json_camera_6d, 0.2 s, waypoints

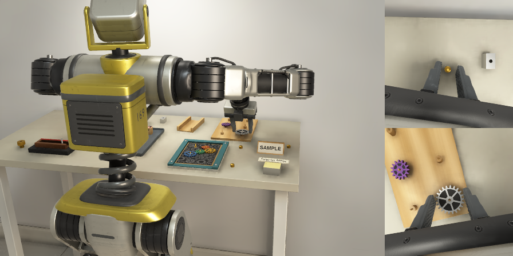R 187 3 1553, 15 73 67, 95 8 -30, 51. L -212 -60 1751, 22 71 66, 89 13 -44, 27. Base. Camera 1387, -3 -94 -35
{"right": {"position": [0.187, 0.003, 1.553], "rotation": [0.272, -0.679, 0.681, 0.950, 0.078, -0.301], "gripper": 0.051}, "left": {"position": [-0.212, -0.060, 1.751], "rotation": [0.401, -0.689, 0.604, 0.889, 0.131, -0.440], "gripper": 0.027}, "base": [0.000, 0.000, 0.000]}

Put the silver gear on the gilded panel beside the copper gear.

{"right": {"position": [0.181, -0.010, 1.546], "rotation": [0.257, -0.681, 0.686, 0.956, 0.072, -0.286], "gripper": 0.045}, "left": {"position": [-0.212, -0.061, 1.751], "rotation": [0.400, -0.689, 0.604, 0.889, 0.131, -0.440], "gripper": 0.027}, "base": [0.000, 0.000, 0.000]}
